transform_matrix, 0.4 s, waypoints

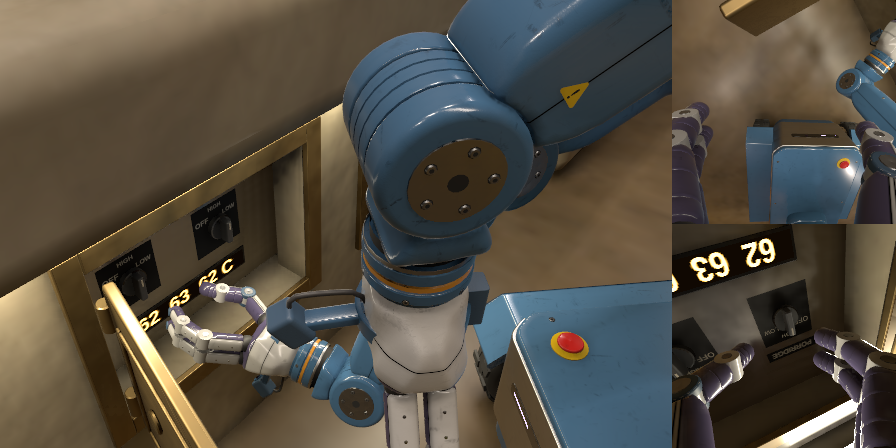R 706 -153 323, 86 -46 20, 43 88 18, 54, tips 0 -36 145, 12 35 147, -12 35 147. L 515 156 518, -3 -7 -100, 2 -100 7, 126, tips 0 75 145, 12 -74 147, -12 -74 147. Camera 590 406 891, -9 -78 -62, -99 10 1
right matrix: 0.258 0.434 0.863 0.706 0.065 0.884 -0.463 -0.153 -0.964 0.176 0.200 0.323; gripper: 0.054; thumb: 0.000 -0.036 0.145; index: 0.012 0.035 0.147; middle: -0.012 0.035 0.147
left matrix: 0.999 0.018 -0.028 0.515 0.016 -0.998 -0.066 0.156 -0.029 0.065 -0.997 0.518; gripper: 0.126; thumb: 0.000 0.075 0.145; index: 0.012 -0.074 0.147; middle: -0.012 -0.074 0.147

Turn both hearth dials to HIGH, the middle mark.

right matrix: 0.397 0.314 0.863 0.657 0.019 0.937 -0.349 -0.128 -0.918 0.155 0.366 0.319; gripper: 0.055; thumb: 0.000 -0.037 0.145; index: 0.012 0.036 0.147
left matrix: 0.999 0.018 -0.028 0.516 0.016 -0.998 -0.062 0.157 -0.029 0.062 -0.998 0.518
